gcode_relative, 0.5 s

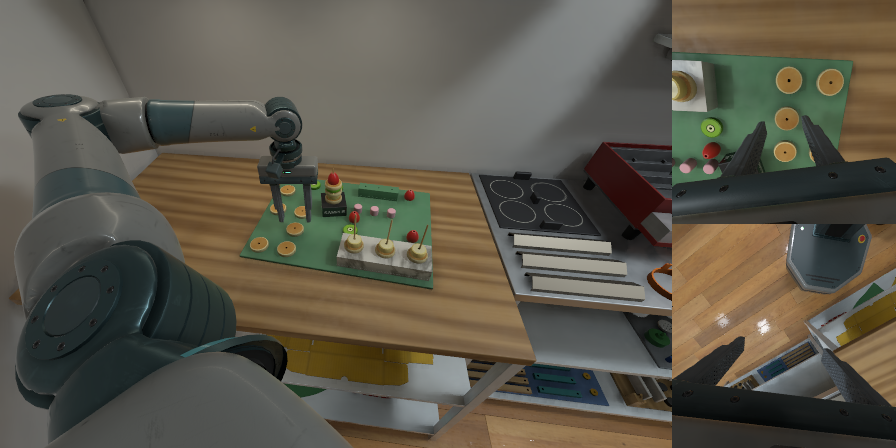R 463 -240 239, 0 0 -100, 0 100 0, 128. L 412 543 66, 0 -1 -100, -72 69 0, 59. Base. Head 47 44. Camera 110 62 579, 49 53 -70, 73 -68 0

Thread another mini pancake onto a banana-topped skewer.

T2 G91 G1 X-0.9 Y0.5 Z-13.6 A0.0 B-0.2 C0.0 S58.9
